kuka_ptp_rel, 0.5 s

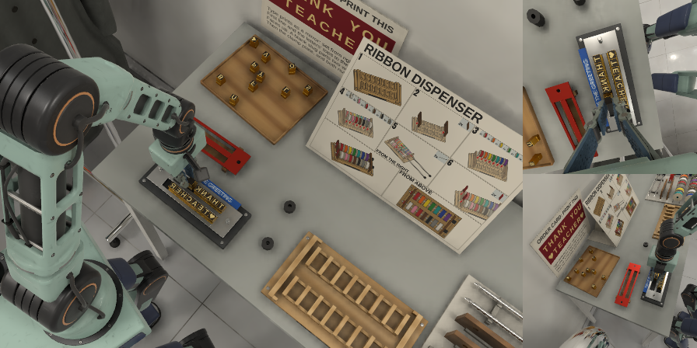R joints -22 19 3 136 -2 24 -79, 329 136 65, 1 1 -100, -96 -26 -1, 14. Torso joints 364. Camera 171 -299 1129, 25 30 -92, 81 -59 3

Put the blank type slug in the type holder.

PTP_REL {A1 0.25, A2 1.27, A3 -0.09, A4 0.17, A5 -0.16, A6 -1.44, A7 -0.19}
GRIP(8.3)
